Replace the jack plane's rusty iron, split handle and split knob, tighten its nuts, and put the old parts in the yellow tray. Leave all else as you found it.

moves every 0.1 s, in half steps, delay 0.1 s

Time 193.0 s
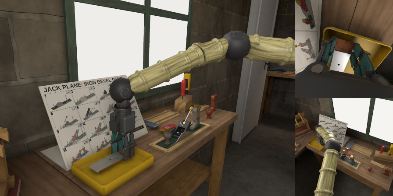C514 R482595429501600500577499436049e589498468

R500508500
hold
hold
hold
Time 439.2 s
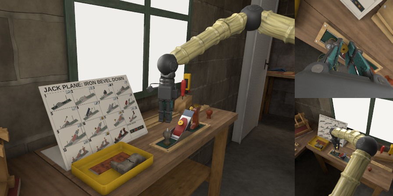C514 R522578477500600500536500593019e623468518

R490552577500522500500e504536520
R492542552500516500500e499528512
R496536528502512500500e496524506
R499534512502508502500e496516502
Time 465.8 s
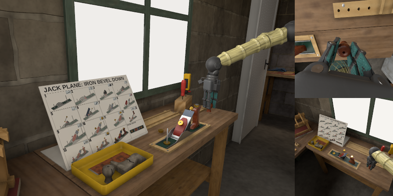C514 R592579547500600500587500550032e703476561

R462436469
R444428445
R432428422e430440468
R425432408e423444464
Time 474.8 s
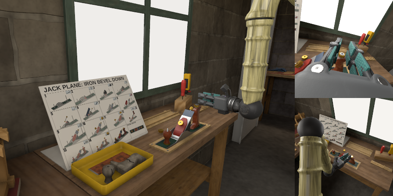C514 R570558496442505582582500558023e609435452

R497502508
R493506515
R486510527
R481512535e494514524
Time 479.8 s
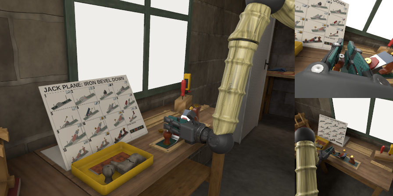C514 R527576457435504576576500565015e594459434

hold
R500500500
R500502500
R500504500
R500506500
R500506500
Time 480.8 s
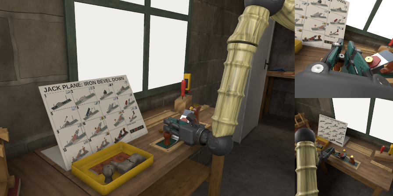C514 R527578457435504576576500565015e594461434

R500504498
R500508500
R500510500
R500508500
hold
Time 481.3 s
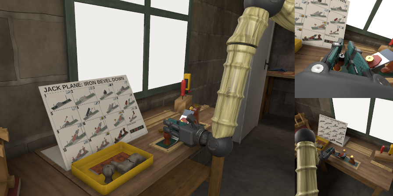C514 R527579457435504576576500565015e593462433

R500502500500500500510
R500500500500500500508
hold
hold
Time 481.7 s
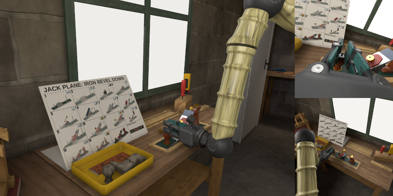C514 R527580457435504576576500565016e593462433

hold
hold
hold
hold
R504488496e504494504
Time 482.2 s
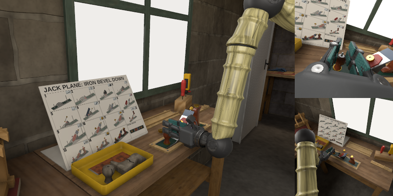C514 R527580457435504576576500565024e593462433

R505476492500500500520e510480505
R501464490494500496500e517458511
R499460486487500489500e527442520
R497468490483500487500e528444530
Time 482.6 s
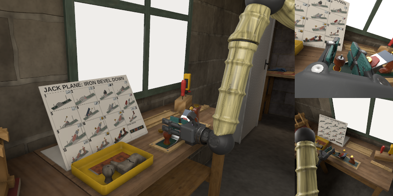C514 R527575455435506576576500565044e595458434

R494482500481500484500e525454542
R491488513476500478500e529452562
R488492523468500473500e539446587
R489496537458500467500e547450616
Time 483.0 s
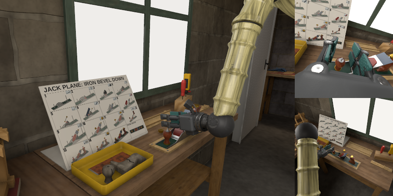C514 R525570456438529573576500565044e603444449

R490502549453500460500e554458635
R490508557453496456500e557472639
R491516560456492452500e552490628
R492516556463486455500e542500600
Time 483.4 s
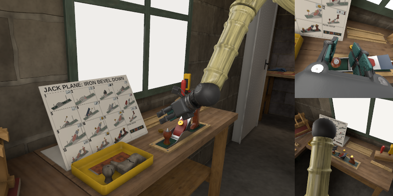C514 R523571465450563560576499565044e611438470

R492518550471480458500e531514589
R494518546473478460500e528536601
R494520546471476462500e527558614
R496524548471474464500e523576612
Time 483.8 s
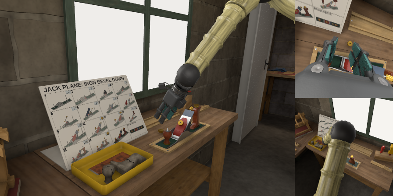C514 R521575477471589534563491577044e620445497

R496524546471478466500e517574592
R499526540470486470500e510576573
R500524530474492476500
R500520522481496482500
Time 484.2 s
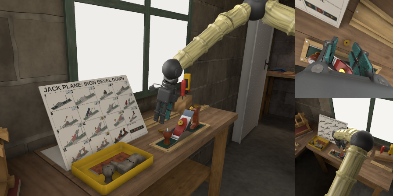C514 R521580486489598513551494586044e622457511

R499516514487498489500
R502516506489500491500
R502510504492500493500
hold
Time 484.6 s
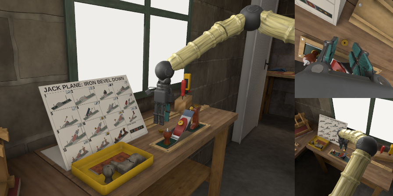C514 R521584489500600500549500587044e622468517

hold
hold
hold
R500508498500500500492
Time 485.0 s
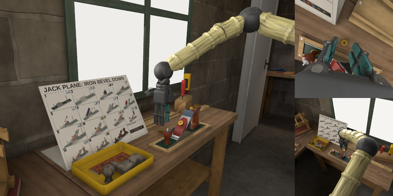C514 R521585490500600500549500587044e622468517

R500518500
R500530502
R498538504
R500538502
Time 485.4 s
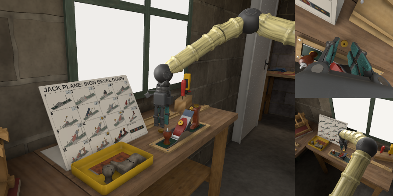C514 R521588490500600500549500587036e621470517

R500532500
R500524500
R500514500
hold
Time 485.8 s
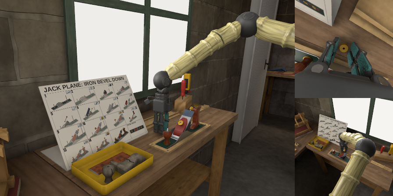C514 R520596490501600500549500587036e618474516

hold
R500498498500502500476
hold
R500500498
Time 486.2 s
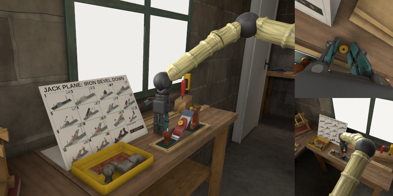C514 R520596490500600500549500587032e618474516

hold
hold
hold
R500488500500498500490
R502474498
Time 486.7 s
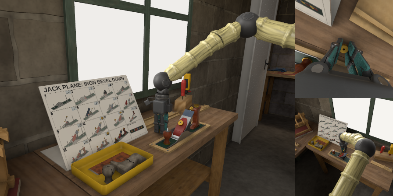C514 R520596490500600500549500587019e618474516

R500458498
R500450496500498500500e514478505
R501456490500496500500e514480505
R503464484500492500500e508482501
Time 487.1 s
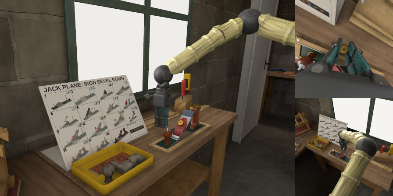C514 R520587490500600500547500588019e621469517

R505458464500486500500e506476494
R507444442500480500500e505468488
R511432417500474500500e502458478
R514432403500470500500e498460474
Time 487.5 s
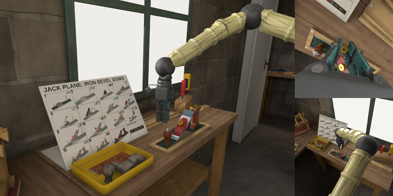C514 R522577481500600500537500593019e622464516

R513444405500470500500
R513460417500472498500
R509478440500480498500
R505492458498486500500
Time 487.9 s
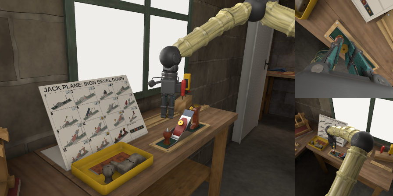C514 R525566461500600500516500599019e622456510

R502504472498488500500
R503510482500490500500
R503508490500494500500
hold
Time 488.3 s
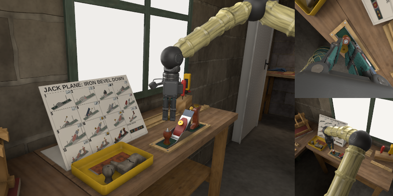C514 R525568456500600500508500600019e620456507

hold
R500500500
hold
hold
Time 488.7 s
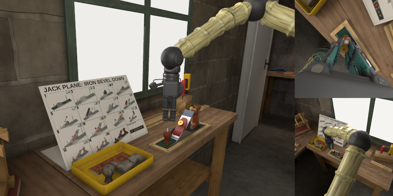C514 R525568456500600500508500600019e620456508

R500508502
R500520506
R499532510500500502500
R497536512500502502500
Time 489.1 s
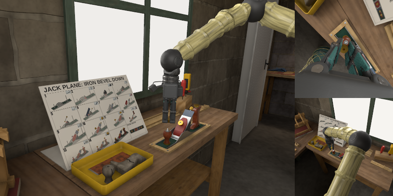C514 R525571457500600500508500600019e619457508

R499528508e495518508
R500518504
hold
R500502500
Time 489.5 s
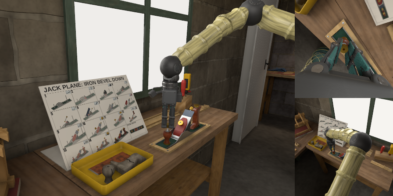C514 R525576459499600500509500600019e618460509

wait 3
R502500498
R502502498
R500504500
R500508500
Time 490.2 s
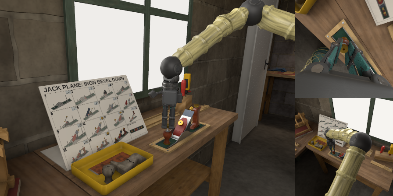C514 R525577459499600500509500600019e618461509

R500510498
R500506498
hold
hold
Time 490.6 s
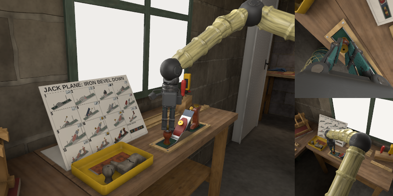C514 R525579459499600500509500600019e618461508

R500502500
R500506500500508500500
R500504500500544500500
R500500498500584500500e496476476
R500498498500606500500
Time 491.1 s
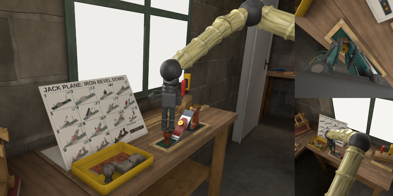C514 R525579459499600500531501595019e617459506

R500498498500610500500
R500498498500612500500e491462457
R500498498500612500500
R500498498500612500500
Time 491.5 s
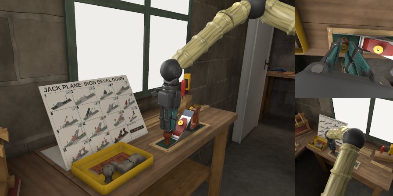C514 R525579459499600499586501551019e616453499

R500500498500612500500
R500500498500612498500e490466443
R500500498500612498500
R500500498500612498500
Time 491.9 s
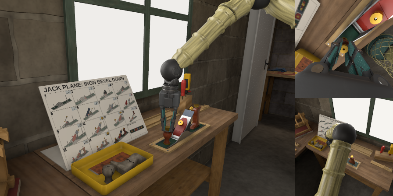C514 R525579459499600499595501469019e614445488

R500500498500612498500
R500500498500612498500e489476433
R500500498500612498500
R500500498500612498500
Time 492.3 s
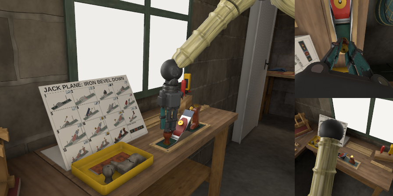C514 R525580459498600500540500408019e612439473

R500500498500612498500
R500500498500612498500
R500500498500610498500
R500500500500612498500
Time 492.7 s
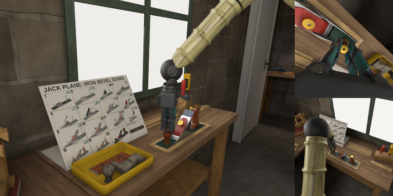C514 R525580459499600500457499410019e609436457

R500500500500612500500
R500500500500612500500e491504431
R500500500500612498500
R500500500500612498500
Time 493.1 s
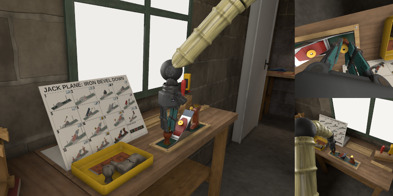C514 R525580459499600500404499472019e607436441

R500500498500610498500
R500500500500612498500
R500500500500606498500
R500498500500570498500
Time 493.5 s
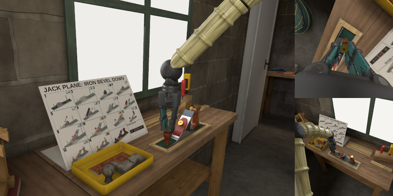C514 R525580459499600499415499553019e606439425

hold
R500498500502504500500
hold
hold
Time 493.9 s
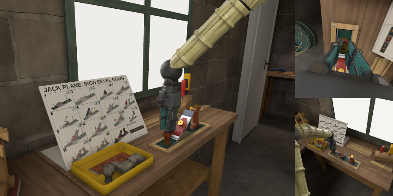C514 R525580459499600500436499577019e605441419

R500498500500500500510
hold
hold
R500500498
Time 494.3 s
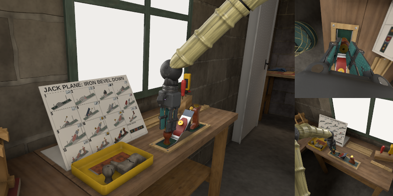C514 R525579459499600500436499577029e605441419

R500500498500494500500
R500502500500456500500
R500500502500414500500
R502500500500392500500
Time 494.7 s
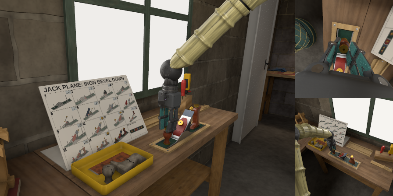C514 R525580458499600500420499560029e606439425

R502500500500388500500
R500498498500388500500
R498498498500388502500
R500498500500388502500e512492581
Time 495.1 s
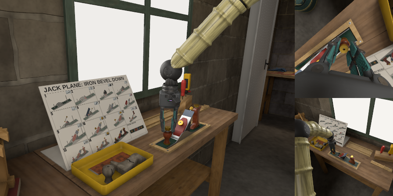C514 R525580459499600500400499491029e607436436

R502500500500388500500
R500500500500388500500
R500500498500390500500
R500498498500390500500
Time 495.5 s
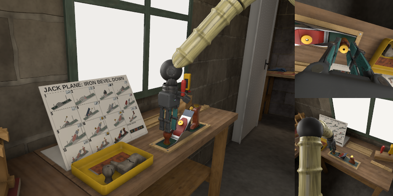C514 R525580459499600500441499419029e609436453

R500498500500388500500
R500500500500388502500
R500500500500388500500e512520581
R500500500500390500500
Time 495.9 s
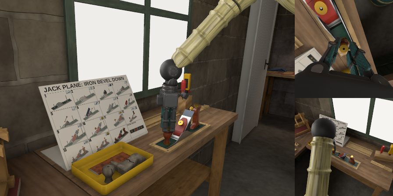C514 R525579458499600500521500402029e611438468

R500500500500390500500
R500500498500388500500
R500500498500388500500
R500500500500388500500
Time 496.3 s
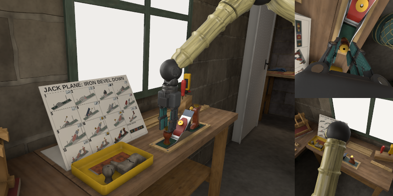C514 R525579458499600500587501451029e613444484

R502500500500388500500
R502500500500388500500e511540561
R500500500498390500500
R500500500498390500500
